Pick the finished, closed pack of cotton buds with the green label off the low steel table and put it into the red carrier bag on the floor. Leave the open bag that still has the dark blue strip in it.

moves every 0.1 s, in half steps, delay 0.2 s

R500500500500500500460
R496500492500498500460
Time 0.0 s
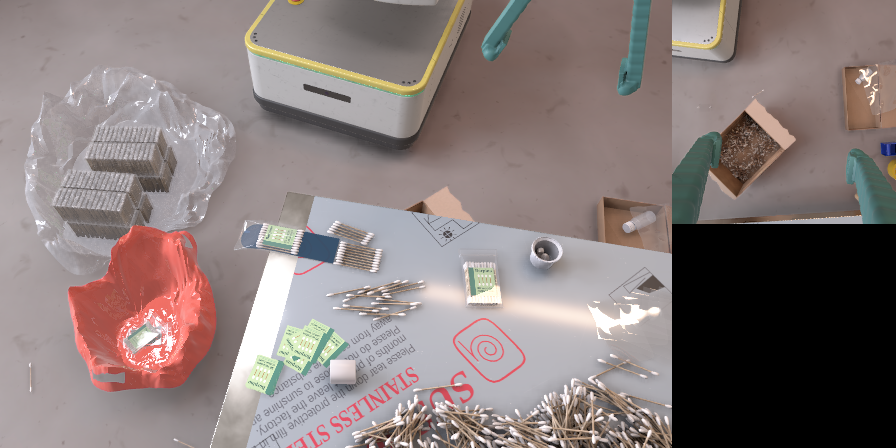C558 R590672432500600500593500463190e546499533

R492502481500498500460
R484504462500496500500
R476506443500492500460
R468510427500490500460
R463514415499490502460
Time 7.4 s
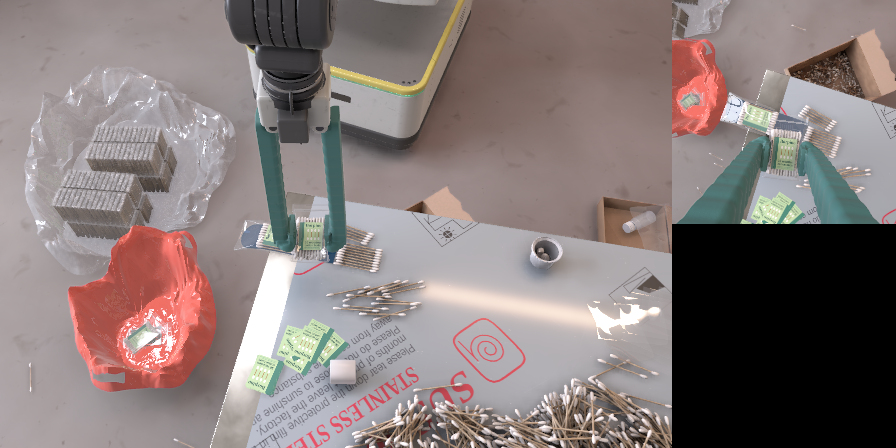C558 R481693367501600500600499499043e499531481

R388510516
R388510516
R388514516
R391518516
R391522516
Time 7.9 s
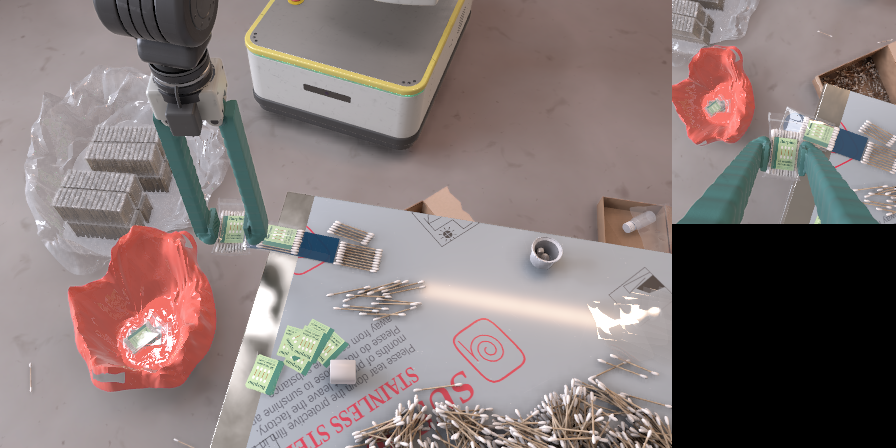C558 R454696370501600500600499499043e483533482

R391526516
R394532516
R396540515
R398546514
R400550513
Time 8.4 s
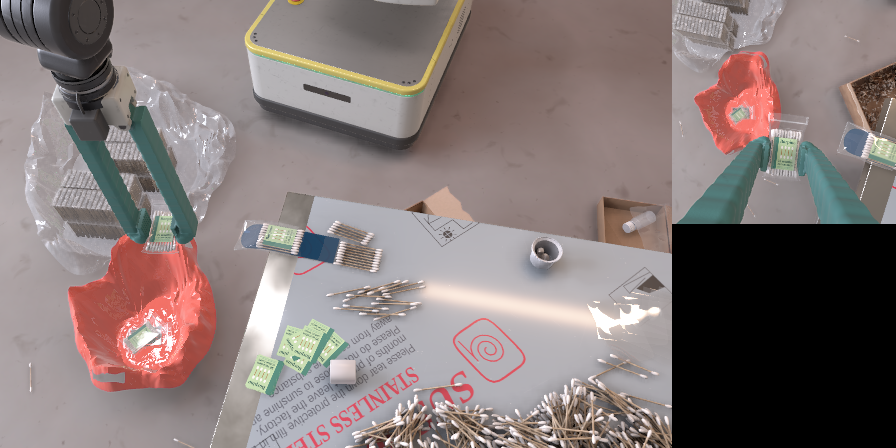C558 R425704375501600500600499498043e467540481

R405560514
R410568514
R419578513
R427584512
R438592507
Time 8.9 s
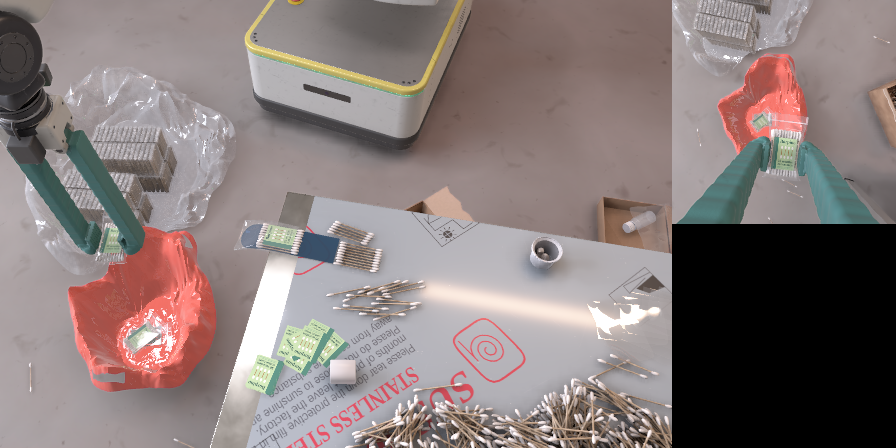C558 R400721378501600500600499498043e451552477

R445598508
R457602507
R463604504
R472608503
R479610504
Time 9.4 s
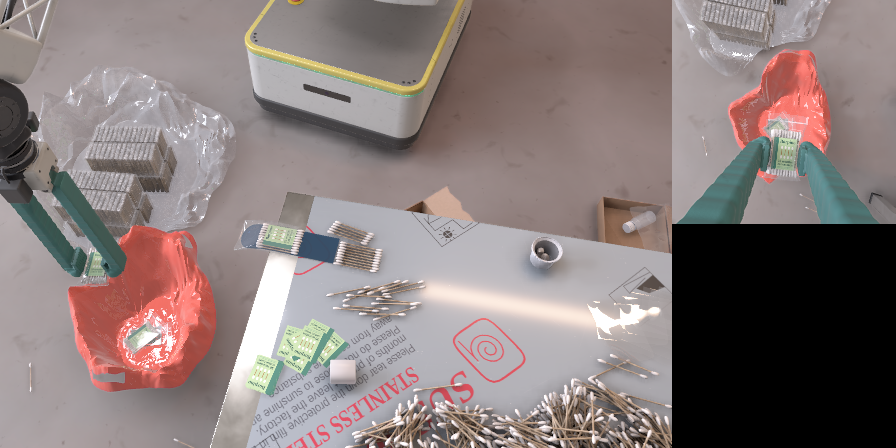C558 R386748380501600501600499499043e439569471

R486612502
R489612501
R492612501
R494612501
R497612500
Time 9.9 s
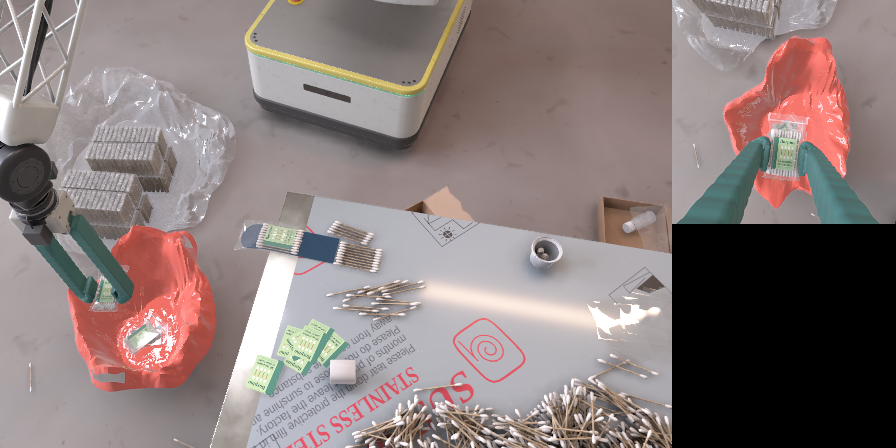C558 R382781381501600501600499499043e432588463

R497612500
R497612500
R499612502
R500602500
R500588500
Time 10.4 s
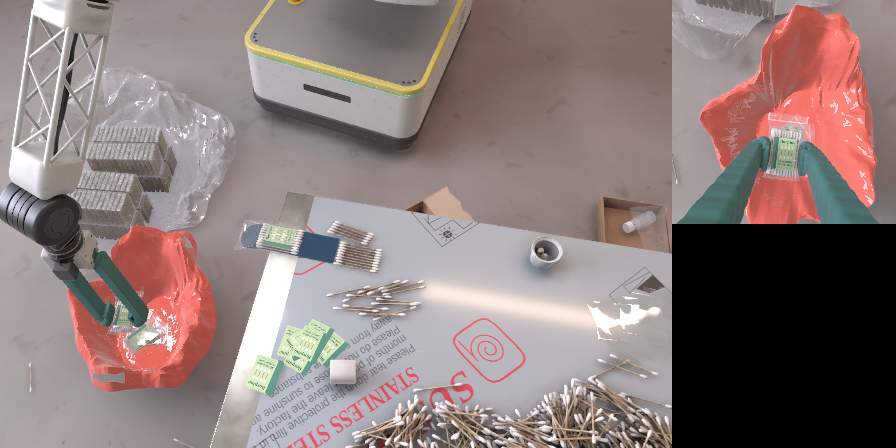C558 R381809381501600501600499498043e427611456

R500572500
R498556499
R500540500
R500528500
R500518500
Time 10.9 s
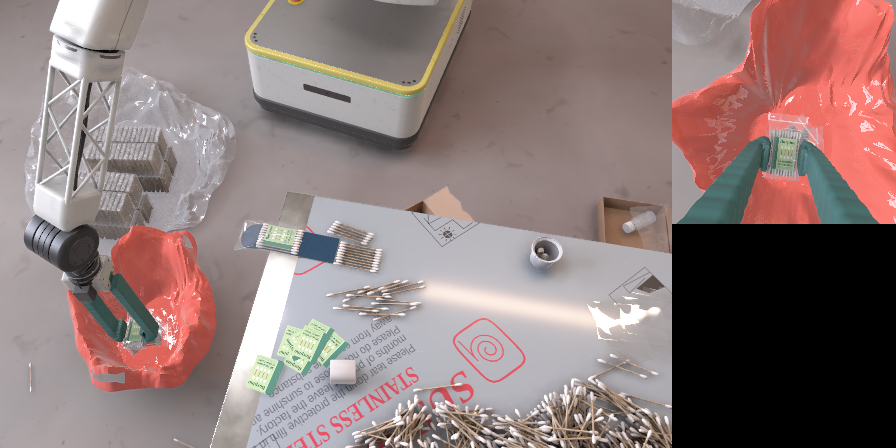C558 R381827381500600501600500498043e426625453

R500510500
R500504500
hold
hold
hold
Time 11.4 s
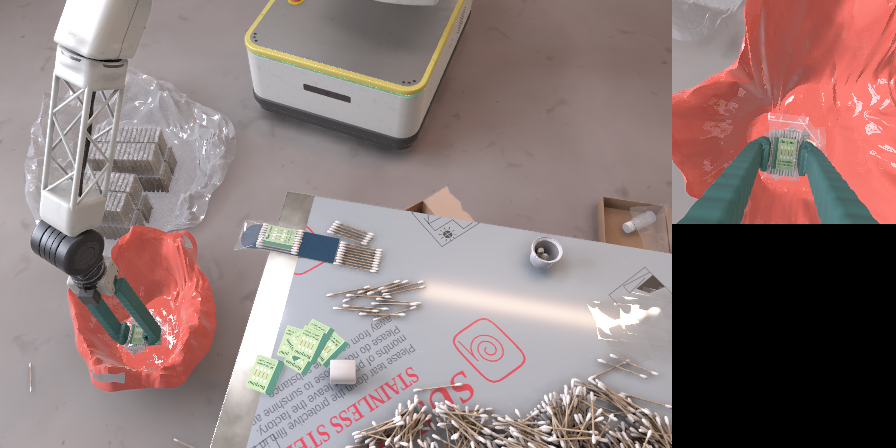C558 R381830381500600500600500498043e425628453

hold
hold
hold
hold
hold
R500500500500500500527
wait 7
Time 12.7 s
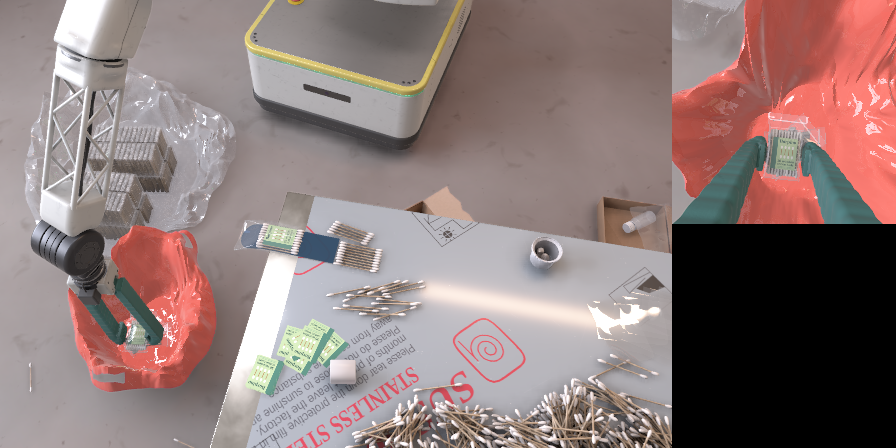C558 R381830381500600500600500498069e425627453

R500496500
R500484500
R500468500
R500446500
R500428500
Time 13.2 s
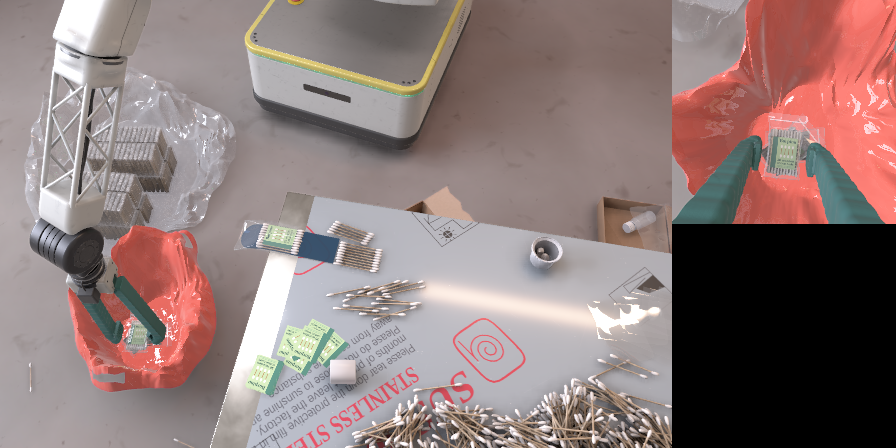C558 R381827381500600500600500498070e426624453

R498408499
R500398500
R500392500
R502392501
R500392500
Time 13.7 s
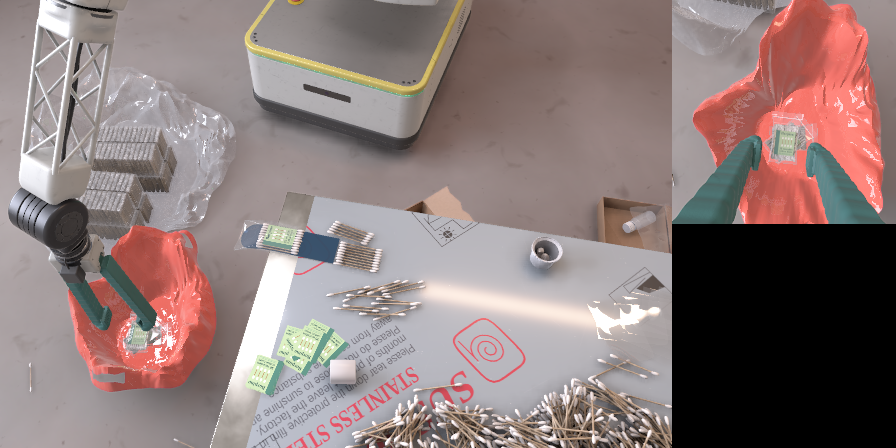C558 R381803381499600499600501498070e429604458

R500396500
R500408500
R500424500
R500448500
R500468500
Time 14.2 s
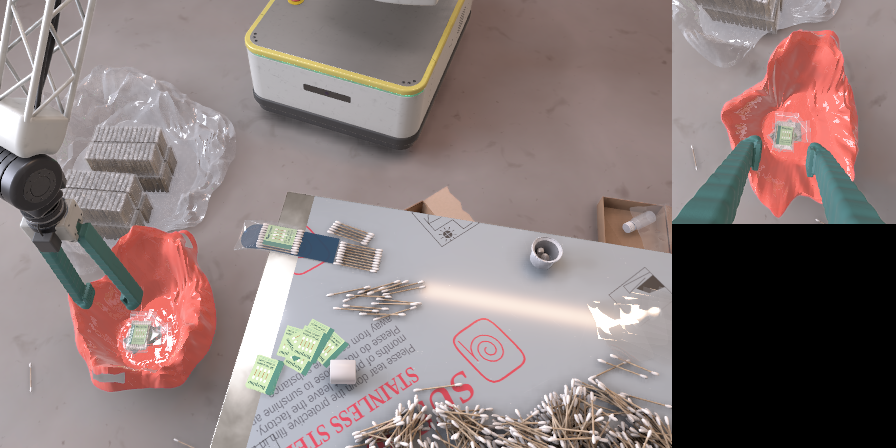C558 R381777381499600499600501498070e432586464

hold
R500494497
R500500500
hold
hold
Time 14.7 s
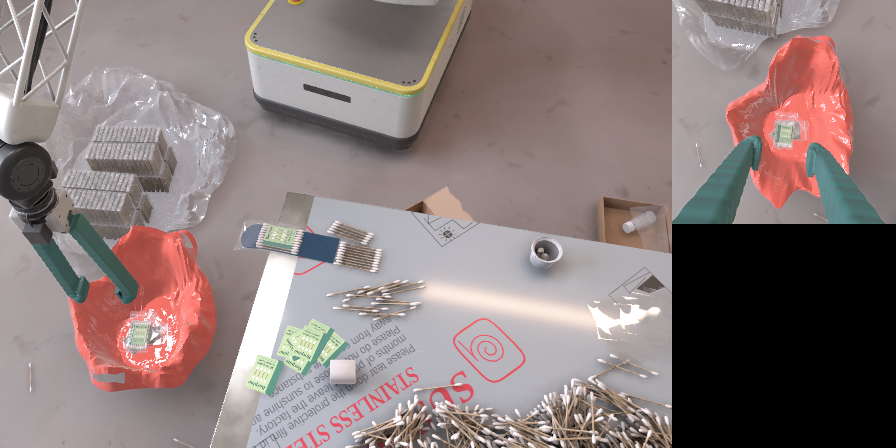C558 R381772381500600500600500498070e433584465

hold
hold
hold
hold
hold
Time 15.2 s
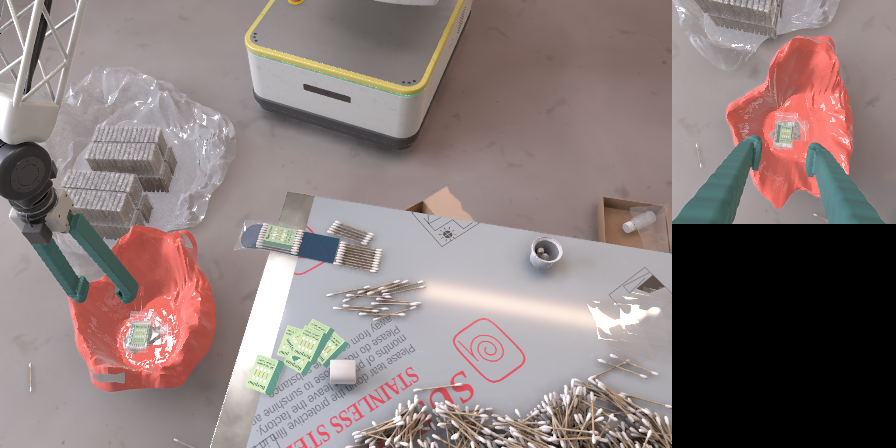C558 R381772381500600500600500498070e433584465

hold
hold
hold
hold
hold
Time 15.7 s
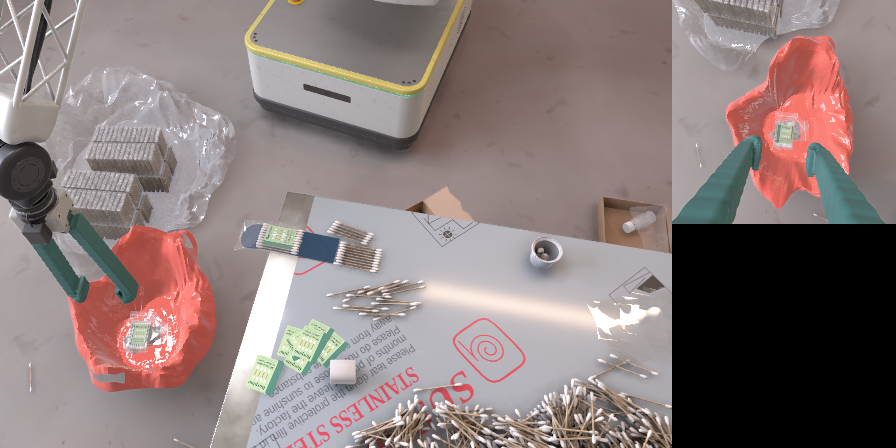C558 R381772381500600500600500498070e433584465

done
